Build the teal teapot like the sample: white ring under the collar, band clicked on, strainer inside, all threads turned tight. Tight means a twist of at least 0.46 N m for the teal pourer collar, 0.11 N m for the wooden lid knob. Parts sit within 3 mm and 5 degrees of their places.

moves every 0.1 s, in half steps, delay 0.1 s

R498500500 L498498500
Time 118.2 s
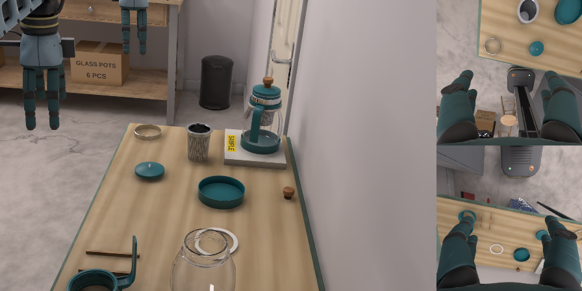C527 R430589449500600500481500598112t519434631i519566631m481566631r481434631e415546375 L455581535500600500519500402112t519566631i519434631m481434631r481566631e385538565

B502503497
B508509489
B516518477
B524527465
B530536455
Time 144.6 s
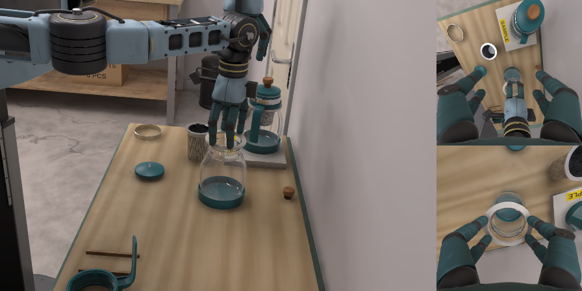C527 R513614485500600500531500595061t519459631i519536631m481536631r481460631e445558447 L517576515500600500596500472085t519550631i519450631m481450631r481551631e475531579

R498512500
R496512499
R496514499
R496514499
R496514497
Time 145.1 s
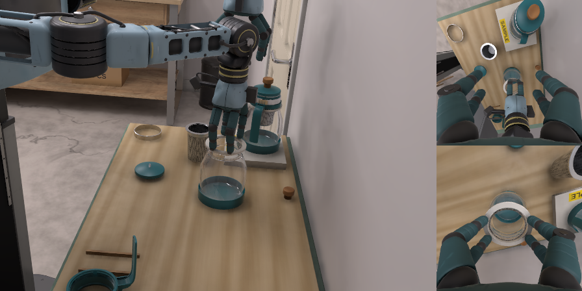C527 R513617485500600500531500595061t519459631i519536631m481536631r481460631e445560448 L517576515500600500596500472085t519550631i519450631m481450631r481551631e475531579

R496514499
R496512499
R496510499
hold
hold
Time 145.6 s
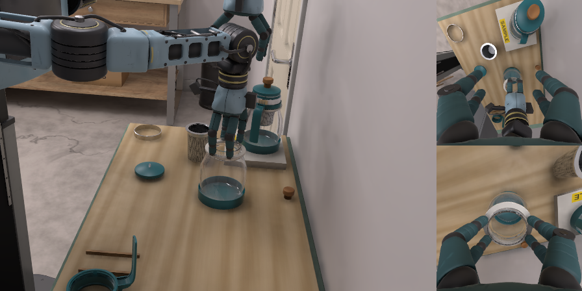C527 R513619485500600500531500595061t519459631i519536631m481536631r481460631e445561448 L517576515500600500596500472085t519550631i519450631m481450631r481551631e475531579

hold
hold
hold
hold
R494500497
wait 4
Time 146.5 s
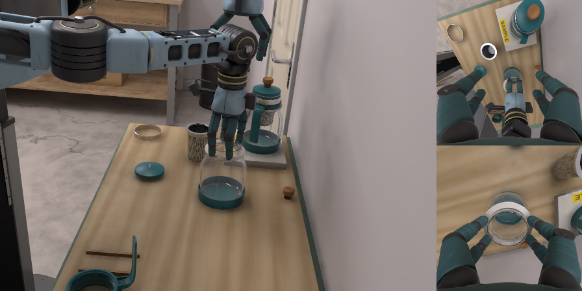C527 R513620485500600500531500595061t519459631i519537631m481536631r481461631e445561447 L517576515500600500596500472085t519550631i519450631m481450631r481551631e475531579

R496498497t499508500i500489499m500489499r500512499
Rt499501500i500500501m500501500r500502500
Rt499496500i500508500m500508500r500495500
Ri500509500m500510500r500494500
Ri500510499r500494500
Ri500508499m500504500r500497500
Ri500503500
Ri500499500
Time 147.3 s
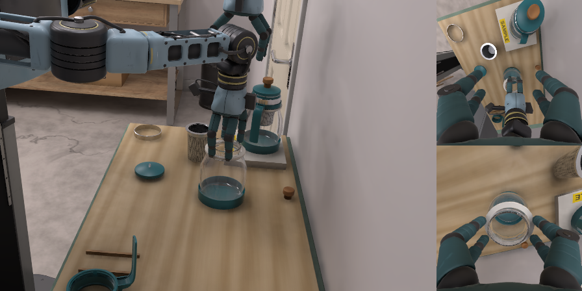C527 R513620484500600500531500595075t518455631i519547631m481545631r481455631e445561447 L517576515500600500596500472085t519550631i519450631m481450631r481551631e475531579

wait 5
R496494497
R494472497
R489448489t500495500i500505500m500505500r500495500
R469436458500494500500t500494500m500506500r500494500
R446438420500486500500e472470391
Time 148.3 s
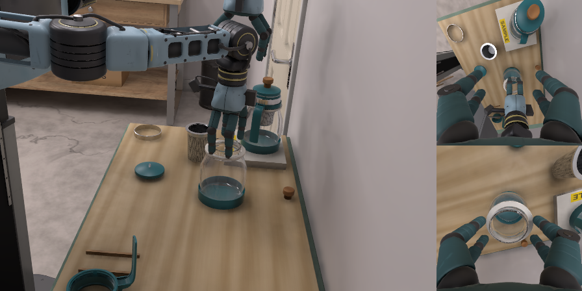C527 R512615484500600500530500595079t518453631i519547631m481547631r481453631e445559444 L517576515500600500596500472085t519550631i519450631m481450631r481551631e475531579

R426450387500480500500e454474359
R413462367502478500500
R407476361502478502500
R405486360500476502500
R405494360499476504500
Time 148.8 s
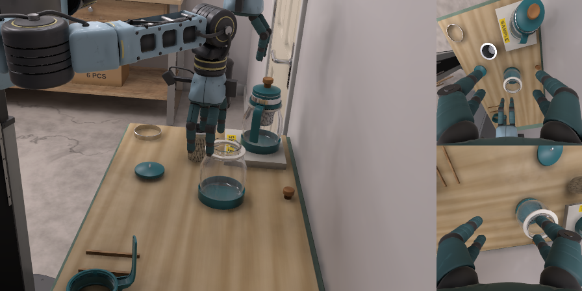C527 R498606461502600501518499598085t518449631i519550631m481550631r481450631e432556414 L517576515500600500596500472085t519550631i519450631m481450631r481551631e475531579

R405498360499476504500e397504396
R406502358499476504500e389502407
R406504358500476502500e382498418
R407516361498476502500
R409532365498476502500
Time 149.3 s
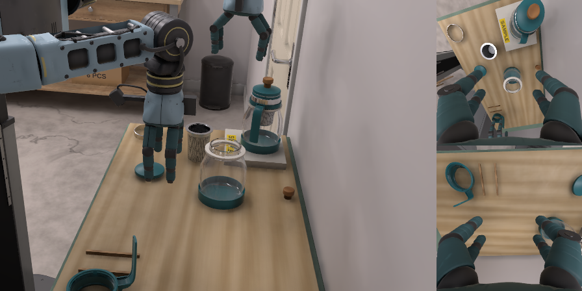C527 R480606432501600501501499600085t518449631i519550631m481550631r481450631e408556395 L517576515500600500596500472085t519550631i519450631m481450631r481551631e475531579

R416560374498474502500
R422584385500474502500
R432604400500476502500
R441612414498478502500
R452600433498482502500
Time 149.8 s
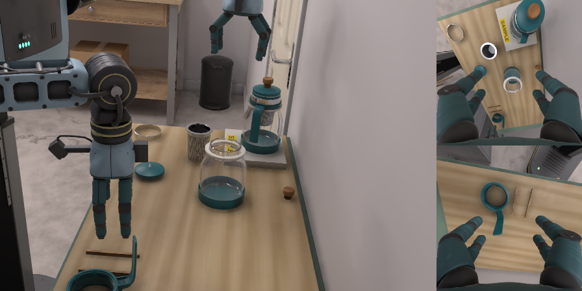C527 R464621408501600501483499599085t518449631i519550631m481550631r481450631e388561388 L516576515500600500596500472085t519550631i519450631m481450631r481551631e475531579

R464578453498486500500
R479546473
R489522489498496500500
hold
hold
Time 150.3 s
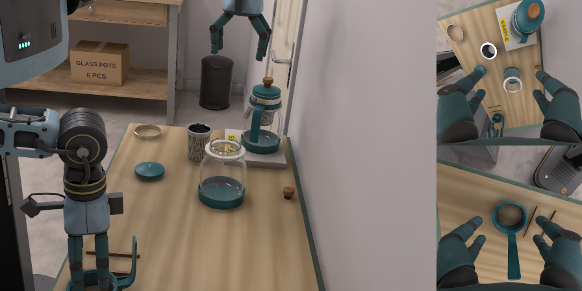C527 R458634400500600500475500597085t518449631i519550631m481550631r481450631e384563388 L516576515500600500596500472085t519550631i519450631m481450631r481551631e475531579

R500498502500500500500
hold
hold
R497522504
R499546504
R497560504
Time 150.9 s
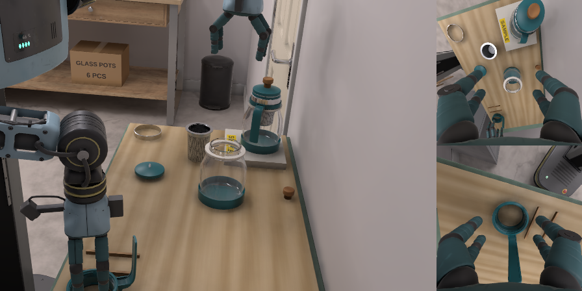C527 R459636400500600500475500597085t518449631i519550631m481550631r481450631e385564388 L516576515500600500596500472085t519550631i519450631m481450631r481551631e475531579

R499554504
R497542504
R497532504
R497520504
hold
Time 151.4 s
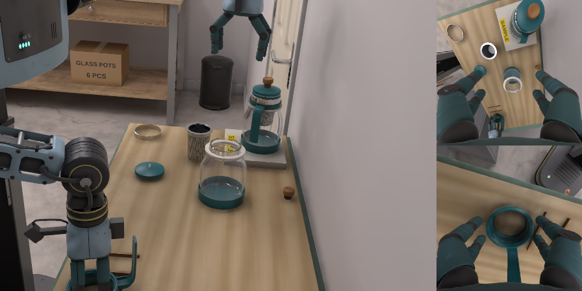C527 R459646400500600500475500597085t518449631i519550631m481550631r481450631e386567388 L516576515500600500596500472085t519550631i519450631m481450631r481551631e475531579

hold
Rt500507500i500493500m500494500r500506500
Rt500513500i500487500m500488500r500512500
Rt500513500i500487500m500488500r500512500
Rt500501500i500499500m500499500r500510500
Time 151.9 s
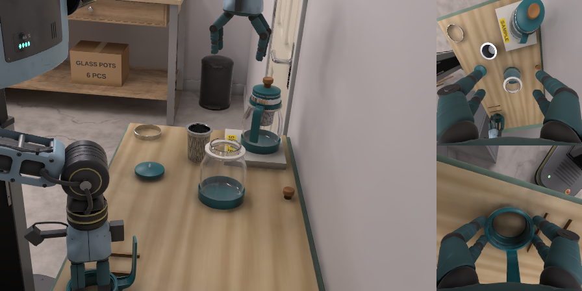C527 R459646400500600500475500597070t518457631i519543631m481545631r481457631e386567388 L516576515500600500596500472085t519550631i519450631m481450631r481551631e475531579

Rt500517498i500474497m500474497r500523497
Rt500534492i500450484m500449485r500547486
Rt500545484i500435467m500434468r500561470
Rr500561470
Rt500543485
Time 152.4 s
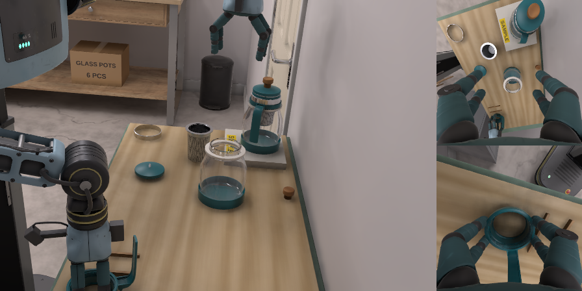C527 R459646400500600500475500597065t519460630i519542631m481543631r481459631e386567388 L516576515500600500596500472085t519550631i519450631m481450631r481551631e475531579

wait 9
R499498504
R501498504
hold
hold
hold
hold
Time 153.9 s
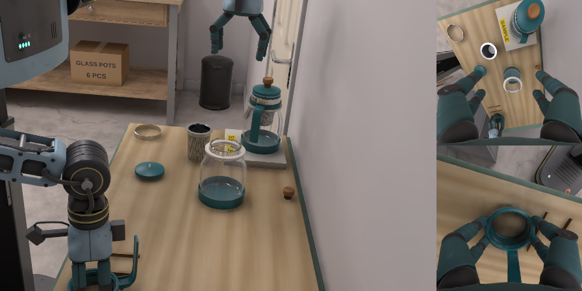C527 R459646400500600500475500597065t520461630i519542631m481543631r481459631e387567388 L516576515500600500596500472085t519550631i519450631m481450631r481551631e475531579

R497476504 L492498499477488509500t500496500i500505500m500505500r500495500
R501454508502500498500e498484498 L487496494453474518500
R512432532515502496500e498480498 L483496492436464528500t500500499i500502500m500502500r500498500
R524422560530504490500e500482498 L481496491429460533500t500490500i500516500m500516500r500484500
R539416586544504486500i501437467m501437468r501560469e504486499 L481496491428462539500t500499500i500502500m500502500r500498500
R547412601555504483500i501437467m501437468r501560469 L481498489428462543500i500499500m500499500r500501500
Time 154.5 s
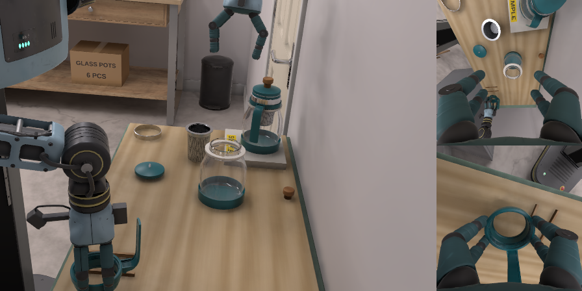C527 R461636406503600509477492597065t520461630i519542631m481543631r481459631e386564388 L514575512489594466599508489068t519543631i519459631m481459631r481541631e474539593

R552408610561506484500i501437467m501437468r501560469 L481496487429466547500t500503500
R556406614563506482500i501437467m501437468r501560470 L479498487431468551500
R555406618563506482500i501437467m501437468r501560470 L479498487432472556500
R555406618565506482500i501437467m501437468r502560470 L480500485434474558500i500499500m500499500
R553406618565504484500i501437467m502437468r502560470 L480500485434478560500
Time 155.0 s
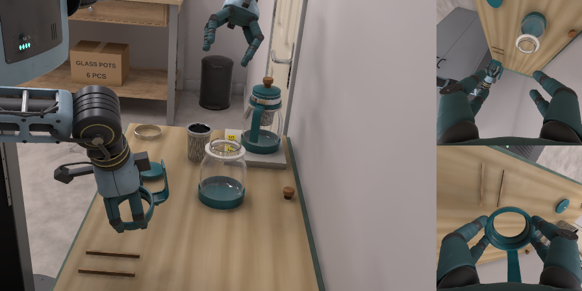C527 R473617429516587547477457587065t520461630i519542631m481543631r481459631e389564388 L509574508475560424592539501074t519546631i519455631m481455631r481545631e470552606

R553408616565504484500i502437467m502437468r502560470 L480500483433482562500e482564528
R553408616565504484500t498542486i502437467m502437468r502560470 L480502483435488564500
R555410618565504484500i502437467m502437468r502560470 L480502483438492560500
R555410618567504485500i502437467m502437468r502560470e548528518 L485502488456494545500
R555410618567504485500i502437467m502437468r502560470e553532523 L493500495475496525500
